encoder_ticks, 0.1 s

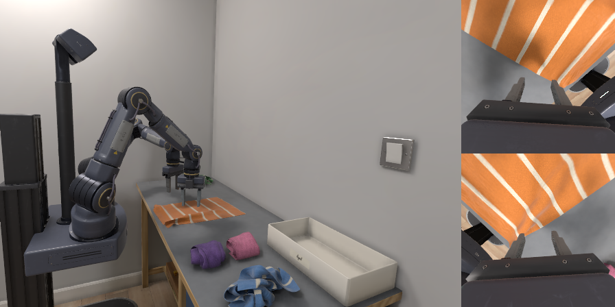R joints -44 35 -34 105 -1 51 -45, 433 -108 847, 0 0 -100, 87 -50 0, 55. L joints 32 46 67 110 -61 77 5, 417 140 847, 1 0 -100, -82 -57 0, 55. Torso joints 409. Base. Camera 87 -1167 1231, 44 89 -14, 90 -44 4
1544,2442,1659,3238,2035,2627,1535,55,2418,2567,2813,3294,1355,2929,2107,55,409,0,0,2048

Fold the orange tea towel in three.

1560,2444,1674,3231,2026,2628,1494,55,2415,2575,2813,3291,1350,2931,2076,55,409,0,0,2048
